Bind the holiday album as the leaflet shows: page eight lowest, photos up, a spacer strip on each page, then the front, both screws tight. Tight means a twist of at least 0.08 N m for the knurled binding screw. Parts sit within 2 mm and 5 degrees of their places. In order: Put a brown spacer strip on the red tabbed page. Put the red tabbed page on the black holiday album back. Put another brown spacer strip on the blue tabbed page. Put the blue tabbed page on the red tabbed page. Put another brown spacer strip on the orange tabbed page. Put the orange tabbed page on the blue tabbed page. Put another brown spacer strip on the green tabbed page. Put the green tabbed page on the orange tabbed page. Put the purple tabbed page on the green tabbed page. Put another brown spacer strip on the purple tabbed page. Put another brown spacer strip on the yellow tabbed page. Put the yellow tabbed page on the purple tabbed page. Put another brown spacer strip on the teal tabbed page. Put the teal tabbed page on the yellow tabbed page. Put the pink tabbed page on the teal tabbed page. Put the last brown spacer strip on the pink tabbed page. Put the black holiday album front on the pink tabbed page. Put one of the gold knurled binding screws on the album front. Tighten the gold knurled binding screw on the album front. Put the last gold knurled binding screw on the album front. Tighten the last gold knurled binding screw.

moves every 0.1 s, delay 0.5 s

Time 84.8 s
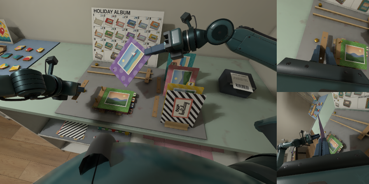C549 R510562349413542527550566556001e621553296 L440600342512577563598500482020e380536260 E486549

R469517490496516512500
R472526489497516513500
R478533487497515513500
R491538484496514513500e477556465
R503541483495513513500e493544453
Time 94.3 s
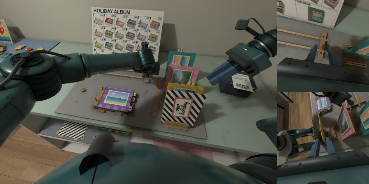C549 R563572324434575494518524595022e635535262 L517605376512577563598500482037e450547300 E486549

R493508499 L500506501
R497504500 L501502500
hold
R500500500
R500500500500500500478 L499500500500499500463
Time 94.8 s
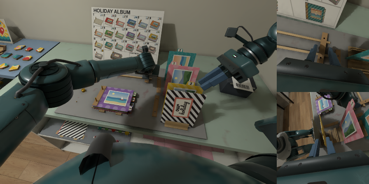C549 R556577322433574494518524595022e635535264 L518612381512577563598500482037e455552299 E486549

hold
L500500500
hold
hold
hold
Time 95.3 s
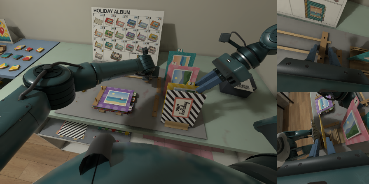C549 R554580322433574494518524595022e635536265 L518614381512577563598500482037e456553299 E486549

hold
hold
hold
R500495501 L500493500
R500490502 L498486499
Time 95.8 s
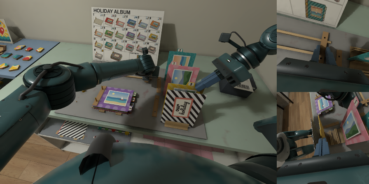C549 R554580322433574494518523596001e635536265 L518614381511577563598500482020e456553299 E486549

R500481504 L486483493
R498474506 L473484486
R491475508499501501500 L461484481e449480500
R484482510499502502500 L455485478500500500500e444480495
R478489510500503502500 L452487476e443482490
R473493509500503503500 L452489476e446487487
R470495508499504504500 L451490476e449488482
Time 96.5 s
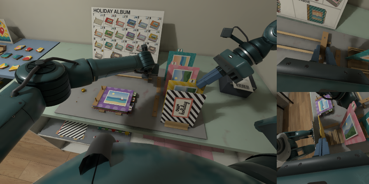C549 R554575323433574494518523596001e634536266 L515609380511577563598500482020e451550300 E486549

R469498508499505504500 L451492476e450490478
R468500506498506505500 L451492476500501500500e452489474
R469501504497507506500 L451494475e455492471
R471501502496508506500 L451497475e458494468
R471500500495508507500 L451499475e459496464
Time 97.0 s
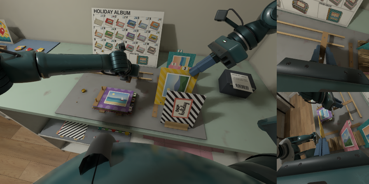C549 R545567328431572496521525595001e632541276 L492602368512576564598500482020e423541296 E486549

R473500499494508508500 L451502475499500500500e463499462
R475499498494509508500 L453505476e466500460
R477499498493510508500 L460507479499500500500e474501465
R479498499493511508500 L469506484
R481497499493512508500 L481504490
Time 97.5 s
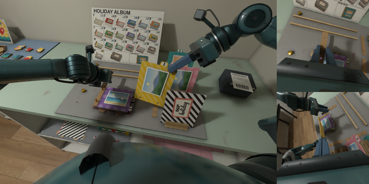C549 R528567331424565501529532590001e628545285 L466598355512576564598500481020e397536282 E486549

R481496499492512508500 L492502495
R482495501492512508500 L498500499
R482495503492513508500
R482494503493514508500
R482494504493514507500 L500500500
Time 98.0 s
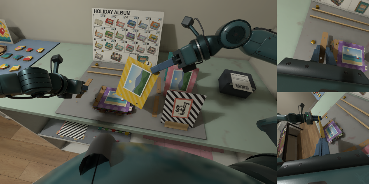C549 R515567331416554508539547579001e625548290 L443600343512576564598500481020e381537262 E486549

R482495505492515507500e489503515
R482497506492515507500
R481498505494515507500
R481502505494516508500
R481508504495516509500
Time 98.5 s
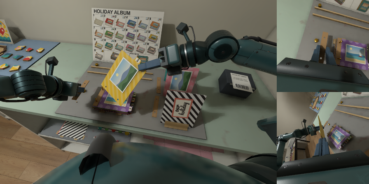C549 R505564331413544522547564561001e622550294 L441601342512576563598500481020e380537260 E486549

R482514502496516509500
R482523499498516510500
R483532495499516511500
R490536490498516511500e475559478
R498536487497516511500e483552468
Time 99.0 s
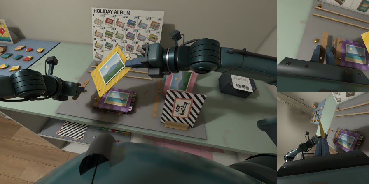C549 R494563334416536541552577538001e614557303 L441600342512576563598500482020e380537260 E486549

R506534487496514513500e494542460
R513532489495512514500e505532455
R518530491495510514500e513520455
R520526493495508514500
R519522495495505512500
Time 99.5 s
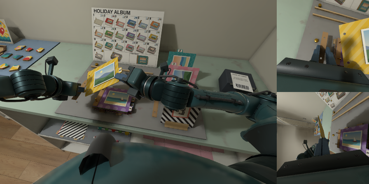C549 R486577332426525562545587519001e598584302 L441600342512576563598500481020e380537260 E486549

R515517496496503509500e512503471
R509510498497502505500e506504478
R504504499e501504486
R501501500
hold
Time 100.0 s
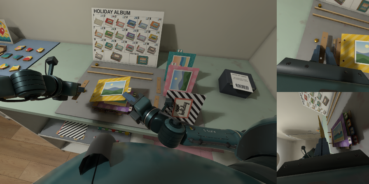C549 R493594326436514575523597502001e601600279 L441601342512576563598500481020e380537260 E486549

hold
hold
hold
R492500503500500501500
R485501506
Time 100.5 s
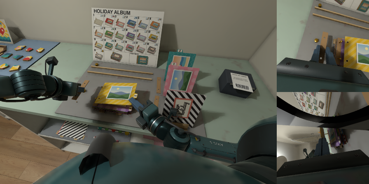C549 R497599325437512576515599497001e605601269 L441601342512576563598500482020e380537260 E486549

R488502505
R494502502
R498503500
R500504500
R500506500
R500507500
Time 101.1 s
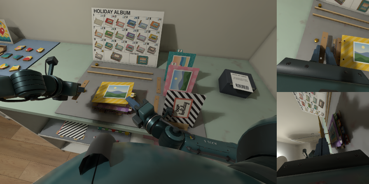C549 R493600327437512577514599497001e601603270 L441601342512576563598500482020e380537260 E486549

R500505500
R500503500
hold
hold
hold
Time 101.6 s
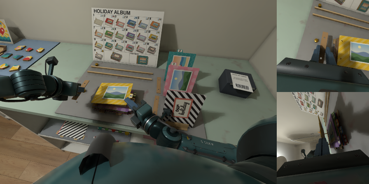C549 R492602327437512577514599497001e600604269 L441601342512576563598500481020e380537260 E486549

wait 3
R500498500
R500496500
R501496499
hold
R500502500
R500504500e500499501
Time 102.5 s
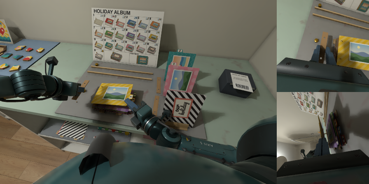C549 R492603327437511577514599497001e600605268 L441601342512576563598500481020e380537260 E486549

R500503500
hold
R500501500
hold
hold
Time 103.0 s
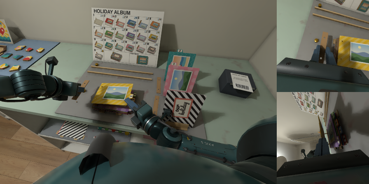C549 R493602327437512577514599497001e600604269 L441601342512576563598500481020e380537260 E486549

hold
R500502500500500498500 L511501499
R499503500500500497500 L523502499
R499503500500500497500 L531503498
R500503500499500498514 L534504498e516502524
R500501500 L530503498500499500500
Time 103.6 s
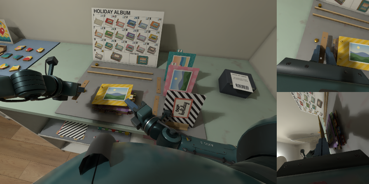C549 R493603327437512577514599497001e600604269 L441601342512576563598500481020e380537260 E486549

R500500500500500500523 L523502499
L514502499
R501500499 L506503499
R506500495 L502503500
R512500490 L501505500
